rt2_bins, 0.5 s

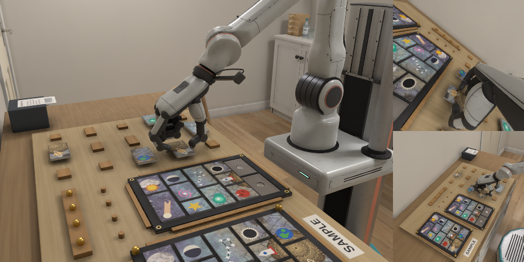R 567 31 26, 0 0 -100, 100 -4 0, 29, tips 23 31 156, 23 101 157, 9 62 105, -14 57 94, -31 55 85. Base. Camera 910 820 442, -41 -82 -39, -89 45 0

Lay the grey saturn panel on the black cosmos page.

0 128 128 128 128 128 128 213 129 132 127 129 125 127 128 128 128 128 128 128 128 128 128 128 128 128
